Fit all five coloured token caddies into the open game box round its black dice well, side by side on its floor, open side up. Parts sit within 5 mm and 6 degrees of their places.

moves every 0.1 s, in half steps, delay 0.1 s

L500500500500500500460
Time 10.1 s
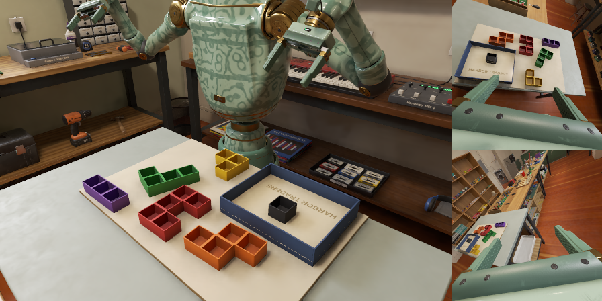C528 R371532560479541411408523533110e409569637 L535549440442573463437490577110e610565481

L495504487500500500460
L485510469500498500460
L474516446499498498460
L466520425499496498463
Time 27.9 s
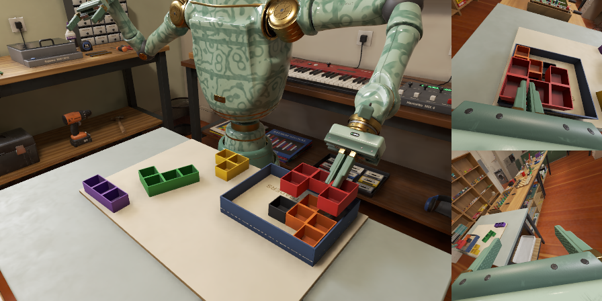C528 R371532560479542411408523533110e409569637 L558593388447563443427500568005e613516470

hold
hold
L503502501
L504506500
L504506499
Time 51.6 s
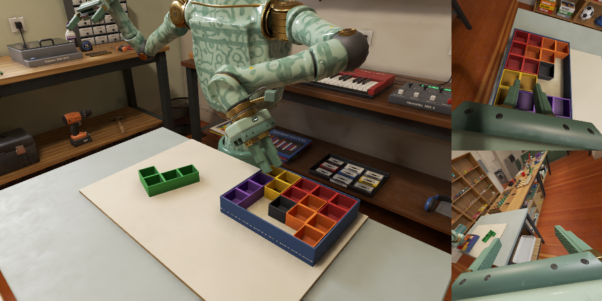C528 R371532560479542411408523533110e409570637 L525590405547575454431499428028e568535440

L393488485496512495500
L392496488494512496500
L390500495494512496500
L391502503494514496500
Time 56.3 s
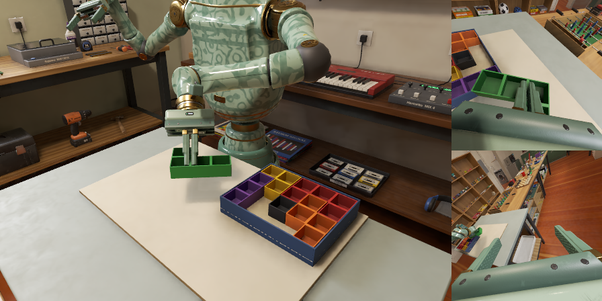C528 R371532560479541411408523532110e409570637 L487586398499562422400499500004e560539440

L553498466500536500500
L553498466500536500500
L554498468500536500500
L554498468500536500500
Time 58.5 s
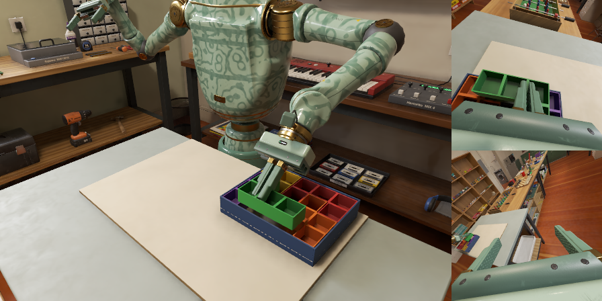C528 R371532560479542411408523533110e409570637 L519593379448563443426500567004e598532454

L501508502
L501508502
L500510500
L500510500
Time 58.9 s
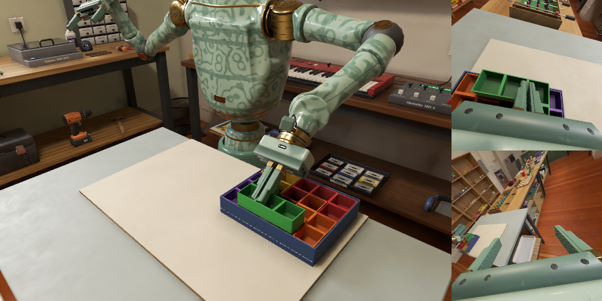C528 R371532560479542411408523533110e409570637 L519596379448563443426500567004e597533453

L501510502
L501510502
L501510502
L500512500
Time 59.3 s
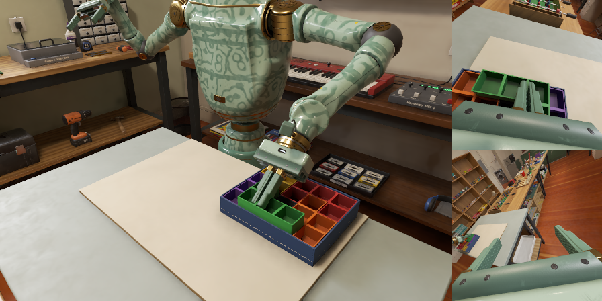C528 R371532560479542411408523533110e409570637 L519598379448563443426500567004e596534453

L500512500
L502510499
L503508501
L501510502
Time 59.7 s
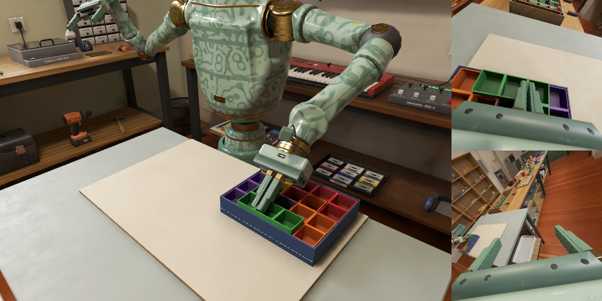C528 R371532560479542411408523533110e409570637 L519601379448563443426500567004e596534452

L500510500
L500510500
hold
L500502500
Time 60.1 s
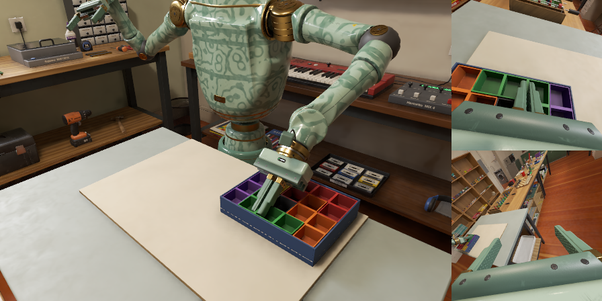C528 R371532560479542411408523533110e409570637 L519603379448563443426500567004e595535452

hold
hold
L500502500500500500524
hold
hold
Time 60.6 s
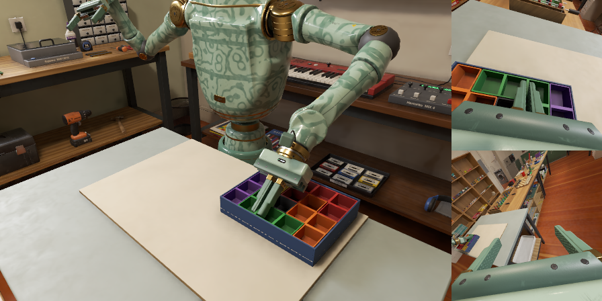C528 R371532560479542411408523533110e409570637 L519603379448563443426500567028e595535452

hold
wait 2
L507480506
L511458511
L518440519
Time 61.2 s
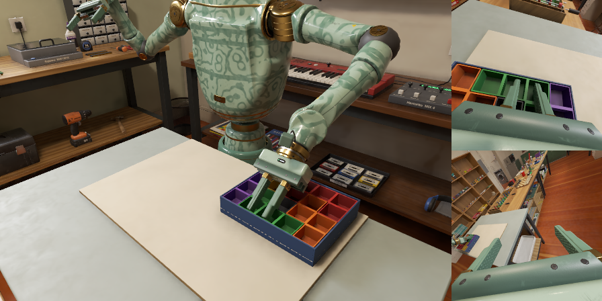C528 R371532560479542412408523533110e409570637 L520601380448563443426500567028e597534453

L526430526
L536428535
L541432544
L542440546
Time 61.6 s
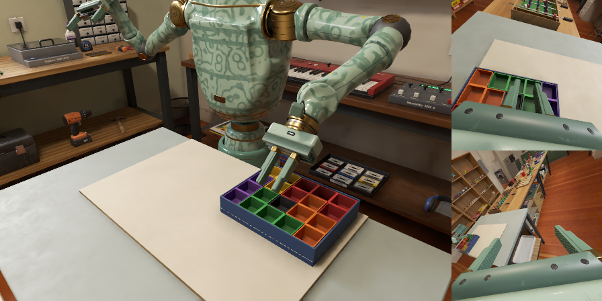C528 R371532560479542411408523533110e409570637 L526586386448563443426500567028e608528462

L541450544e547490552
L531464535500500500500e535494544
L520476522
L511488511
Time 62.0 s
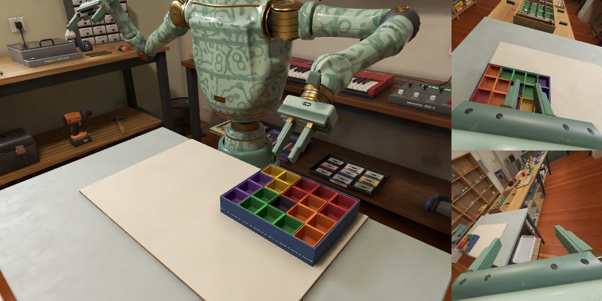C528 R371532560479541411408523533110e409569637 L533577395448563443426499567028e615526472

hold
hold
hold
hold
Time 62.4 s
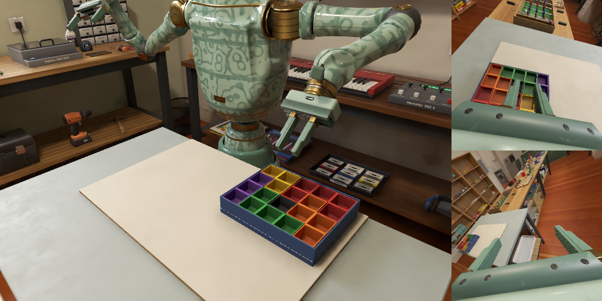C528 R371532560479542411408523533110e409569637 L534576396448563443426499567028e616526472

hold
hold
hold
hold
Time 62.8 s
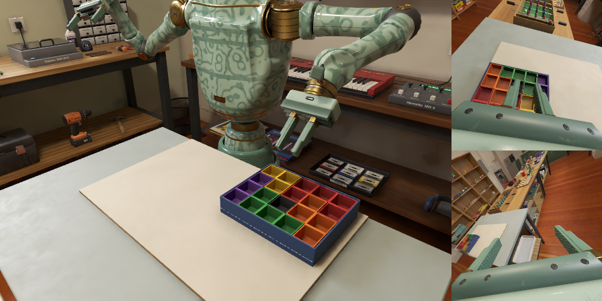C528 R371532560479542411408523533110e409569637 L534576396448563443426499567028e616526472

hold
hold
hold
hold
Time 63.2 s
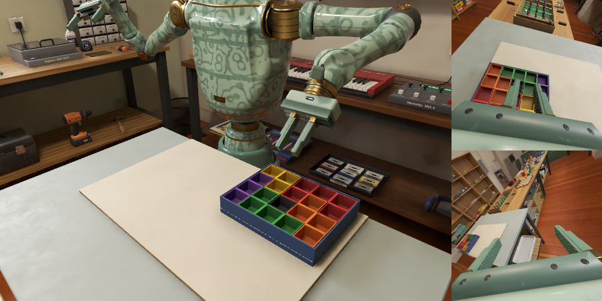C528 R371532560479542411408523533110e409569637 L534576396448563443426499567028e616526472

done
